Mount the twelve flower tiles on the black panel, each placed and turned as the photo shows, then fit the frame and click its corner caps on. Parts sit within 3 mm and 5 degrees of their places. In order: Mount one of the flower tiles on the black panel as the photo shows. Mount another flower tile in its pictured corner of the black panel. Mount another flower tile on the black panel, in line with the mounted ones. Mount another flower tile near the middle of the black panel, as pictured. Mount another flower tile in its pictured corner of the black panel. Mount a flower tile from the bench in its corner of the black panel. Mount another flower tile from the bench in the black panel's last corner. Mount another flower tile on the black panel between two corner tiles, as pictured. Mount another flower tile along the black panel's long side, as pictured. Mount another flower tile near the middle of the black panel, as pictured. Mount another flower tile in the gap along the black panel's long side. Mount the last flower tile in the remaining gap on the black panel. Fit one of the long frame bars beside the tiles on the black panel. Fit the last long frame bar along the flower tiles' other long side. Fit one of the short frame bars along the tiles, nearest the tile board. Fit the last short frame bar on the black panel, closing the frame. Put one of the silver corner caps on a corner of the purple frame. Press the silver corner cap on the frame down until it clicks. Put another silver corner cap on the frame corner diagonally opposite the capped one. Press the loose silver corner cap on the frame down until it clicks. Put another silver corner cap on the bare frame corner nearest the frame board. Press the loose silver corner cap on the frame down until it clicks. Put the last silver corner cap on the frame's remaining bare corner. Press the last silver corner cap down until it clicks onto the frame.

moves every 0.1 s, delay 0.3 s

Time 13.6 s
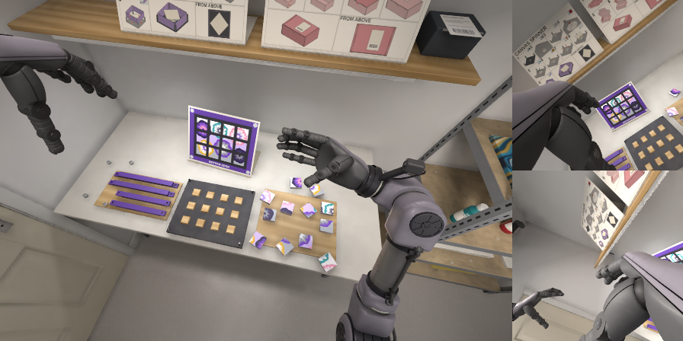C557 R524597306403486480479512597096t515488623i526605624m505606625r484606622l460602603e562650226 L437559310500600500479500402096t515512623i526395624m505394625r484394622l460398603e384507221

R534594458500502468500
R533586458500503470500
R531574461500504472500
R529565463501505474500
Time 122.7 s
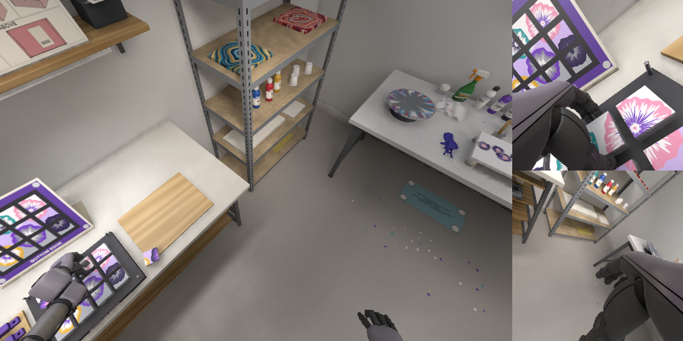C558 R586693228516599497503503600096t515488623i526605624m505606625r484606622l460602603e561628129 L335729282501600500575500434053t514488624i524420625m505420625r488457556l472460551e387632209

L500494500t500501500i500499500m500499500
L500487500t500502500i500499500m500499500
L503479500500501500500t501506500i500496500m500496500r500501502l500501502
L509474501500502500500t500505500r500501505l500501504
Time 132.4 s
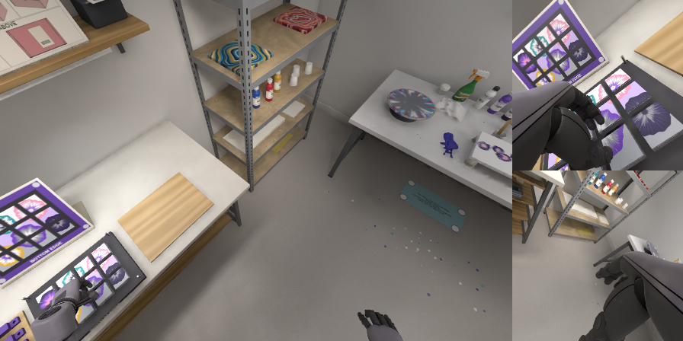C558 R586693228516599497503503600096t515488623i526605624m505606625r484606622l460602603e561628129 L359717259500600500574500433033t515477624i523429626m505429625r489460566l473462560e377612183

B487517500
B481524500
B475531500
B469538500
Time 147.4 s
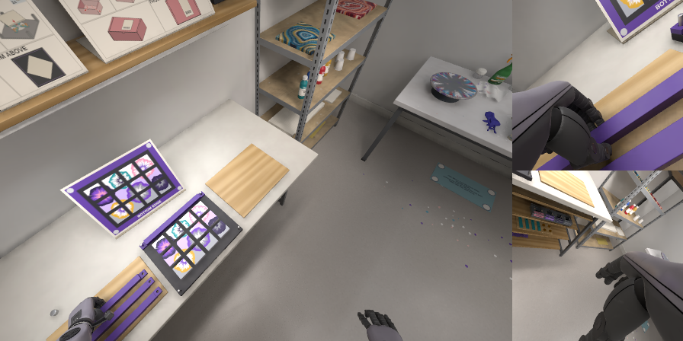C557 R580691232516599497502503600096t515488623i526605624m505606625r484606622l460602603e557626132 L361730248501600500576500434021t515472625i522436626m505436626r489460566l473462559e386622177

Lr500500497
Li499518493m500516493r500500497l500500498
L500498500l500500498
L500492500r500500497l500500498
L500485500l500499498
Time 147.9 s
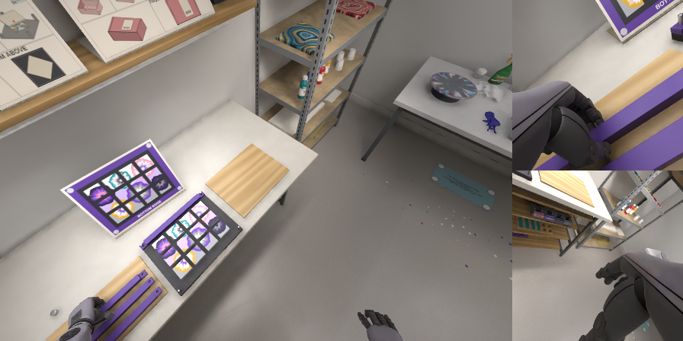C557 R580691232516599497502503600096t515488623i526605624m505606625r484606622l460602603e557626132 L361730248500600500576500434018t515470624i522438625m505437625r489460563l473462556e386622177

L499476500t504469487r500499497l500499498
L501469501500501500500
L508472504500504500500t504470488i499517494m500515494r500499498l500499498
L517481508500508500500
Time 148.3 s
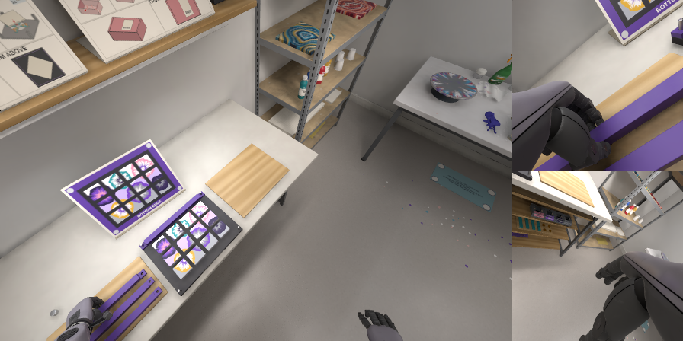C557 R580691232516599497502503600096t515488623i526605624m505606625r484606622l460602603e557626132 L361726248500600500576500435018t515470624i522438625m505437625r489460559l473462554e381617176

L530491514500514500500r500499498
L540496518500520500500
L547500521500525500500t504472489i499516494m500514493r500499499l500499499
L549500523500528500500r500499500
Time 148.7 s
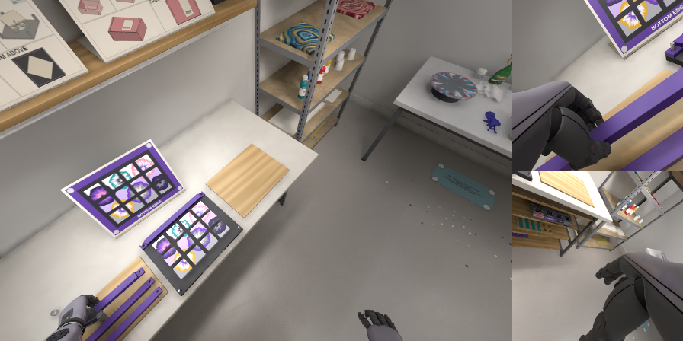C557 R580691232516599497502503600096t515488623i526605624m505606625r484606622l460602603e557626132 L365716250500600500570500428018t515470624i522438625m505437625r488459557l472461552e377610175

L546500522500528500500r500499500
L540500519500526500500m500513494
L535500517500525499500
L530499515500524499500
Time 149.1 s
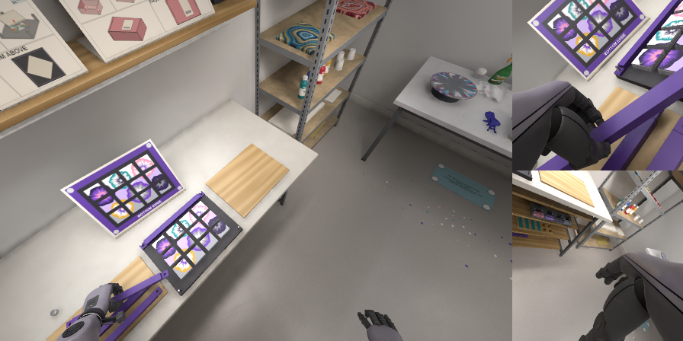C557 R580691232516599497502503600096t515488623i526605624m505606625r484606622l460602603e557626132 L385715259500600500540500408018t515471624i522438625m505438625r488458556l472460551e385619173

L526499513500522500500
L524500511500521500500
L524500511500522500500
L523500511500523500500
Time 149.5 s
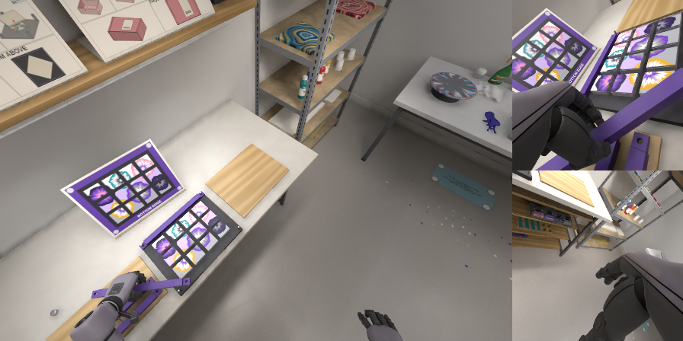C557 R580691232516599497502503600096t515488623i526605624m505606625r484606622l460602603e557626132 L399715266500600500505500400018t515471624i522438625m505438625r488457556l472460551e391625174

L523499511500524500500
L525499512500526500500
L527499513500529500500
L527500513500531499500
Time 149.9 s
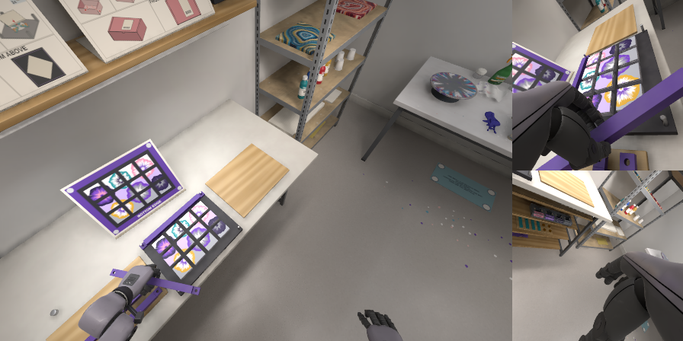C557 R580691232516599497502503600096t515488623i526605624m505606625r484606622l460602603e557626132 L409716271500600500474500403018t515471624i522438625m505438625r488457556l472460551e392629178

L529500514500534499500
L530500514499537500500
L533499515499542500500
L533499516499544499500
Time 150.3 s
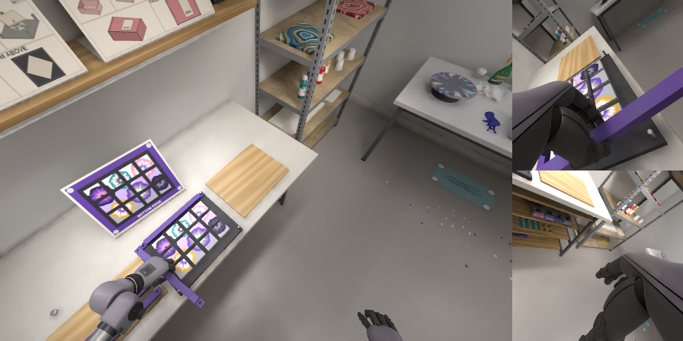C557 R580691232516599497502503600096t515488623i526605624m505606625r484606622l460602603e557626132 L421715276501600501436501423018t515471624i522438625m505438625r488457556l472460551e392634188

L532500516499544499500
L532500516499544500500
L532500516499546500500
L532500515499545500500
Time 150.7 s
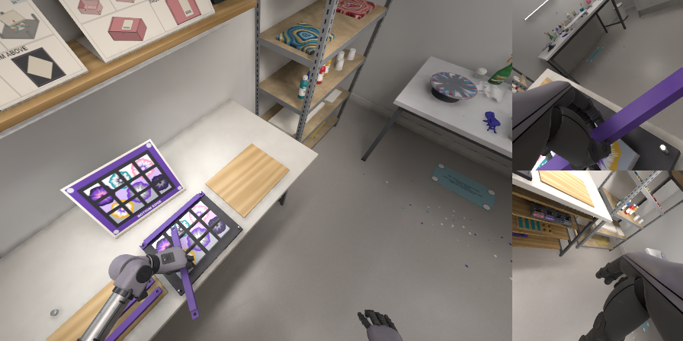C557 R580691232516599497502503600096t515488623i526605624m505606625r484606622l460602603e556626132 L434715283501600500404501473018t515471624i522438625m505438625r488457556l472460551e402644205

L527500513499540500500
L524500511499535500500
L516500508499525501500
L510501504499515502500
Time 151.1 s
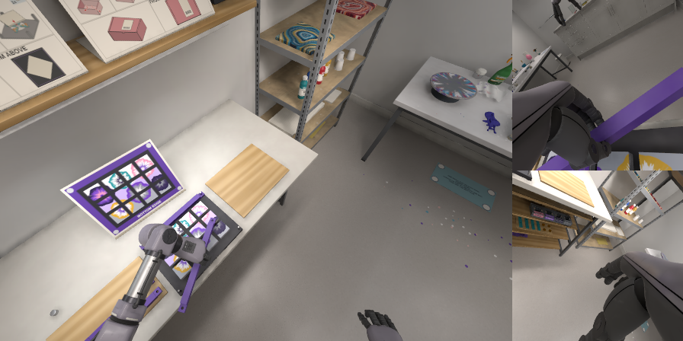C557 R580691232516599497502503600096t515488623i526605624m505606625r484606622l460602603e556626132 L448715289502600500407502536018t515471624i522438625m505438625r488457556l472460551e424651226

L503504500499506502500
L500506500
L499507500
L499507500500500500500
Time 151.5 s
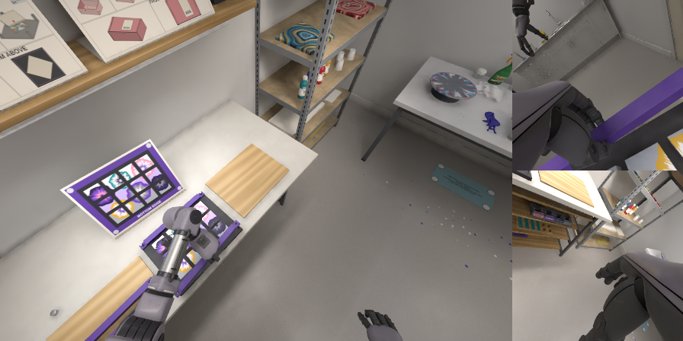C557 R580691232516599497502503600096t515488623i526605624m505606625r484606622l460602603e557626132 L454716292501600499423502564018t515471624i522438625m505438625r488457556l472460551e435651234

L500504500
hold
hold
hold
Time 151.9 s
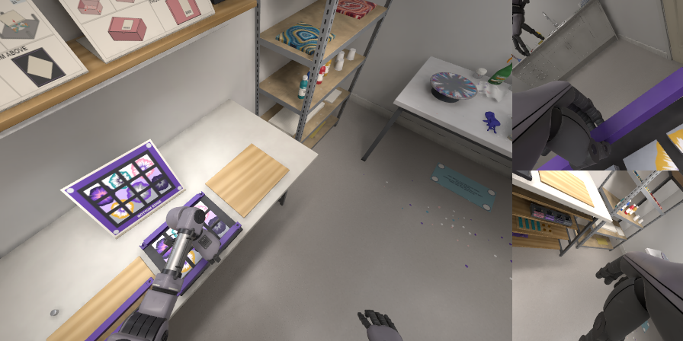C557 R580691232516599497502503600096t515488623i526605624m505606625r484606622l460602603e557626132 L454719292501600498423502564018t515471624i522438625m505438625r488457556l472460551e435651235

hold
L500502499501501500500
L500504499501502500500
L500505499
L500504501
L500504501
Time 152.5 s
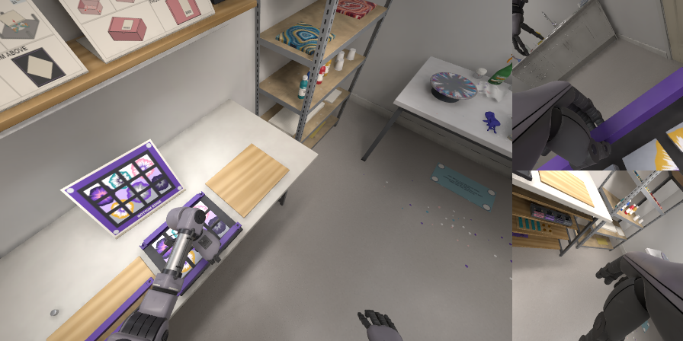C557 R580691232516599497502503600096t515488623i526605624m505606625r484606622l460602603e557626132 L454719292501600499424501565018t515471624i522438625m505438625r488457556l472460551e436651235

L500504500
L500504499
L500504499
hold
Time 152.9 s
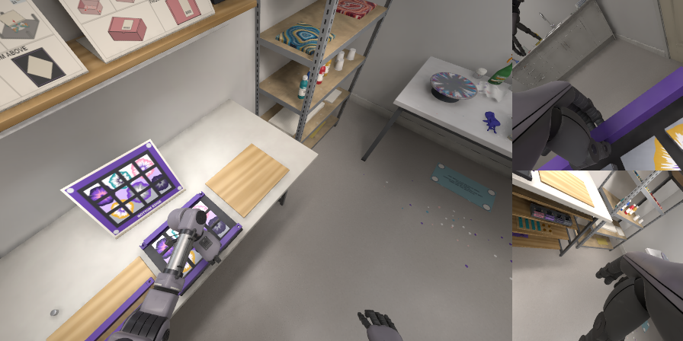C557 R580691232516599497502503600096t515488623i526605624m505606625r484606622l460602603e557626132 L454721292501600499424501565018t515471624i522438625m505438625r488457556l472460551e436651236

hold
hold
hold
L499501500
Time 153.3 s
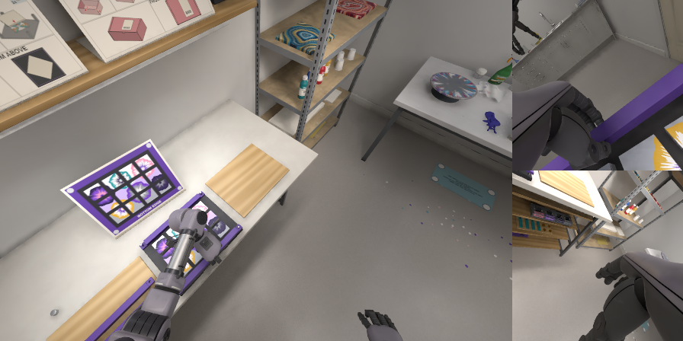C557 R580691232516599497502503600096t515488623i526605624m505606625r484606622l460602603e557626132 L454722292501600499424501565018t515471624i522438625m505438625r488457556l472460551e436651236

L499501500501500500500
L499500499502500499500
L499500499
L498500499502500498500
hold
L499500499502500499500
hold
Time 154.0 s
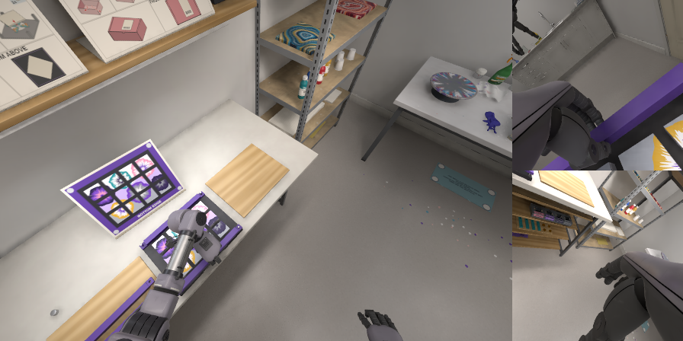C557 R580691232516599497502503600096t515488623i526605624m505606625r484606622l460602603e557626132 L454722292502600502424501565018t515471624i522438625m505437625r488457556l472460551e435651235

L499500499
hold
hold
hold
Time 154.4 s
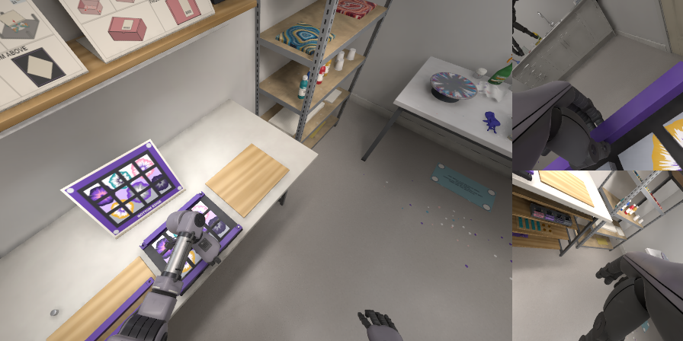C557 R580691232516599497502503600096t515488623i526605624m505606625r484606622l460602603e557626132 L454723292503600503424500565018t515471624i522438625m505437625r488457556l472460551e435651234

L500500499
hold
L500499499500499499500
L500499499
L500500499500500500500
L499500499
hold
L500500499
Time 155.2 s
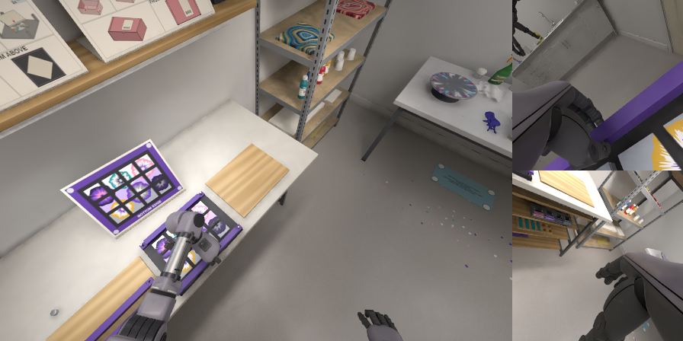C557 R580691232516599497502503600096t515488623i526605624m505606625r484606622l460602603e557626132 L454723292504600503424501565018t515471624i522438625m505437625r488457556l472460551e435651234

L500499499501500499500
L499499499
L499499499502500498500
L499499499502500498500
